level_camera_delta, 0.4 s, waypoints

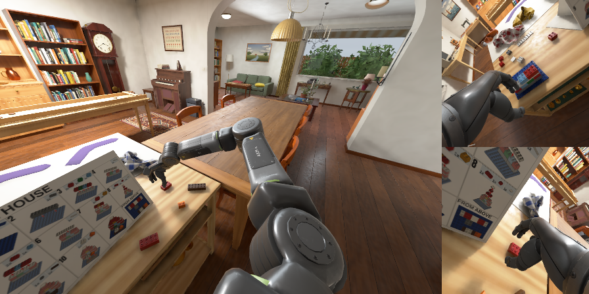R -273 521 513, 0 100 0, -86 0 50, 54, tips 15 12 124, 23 81 126, 6 82 125, -10 40 66, -22 39 59. L -519 482 -274, 0 100 0, 80 0 -61, 42, tips 15 -18 124, 24 -75 125, 7 -75 126, -10 -41 66, -21 -39 60. Base. Head -58 30. Camera 614, 2 52 86, 100 -4 0

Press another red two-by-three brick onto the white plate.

R503532559501505500501t500500500i500500500m500500500r500500500l500500500 L500500500t500500500i500499500m500500500r500500500l500500500 B500500500
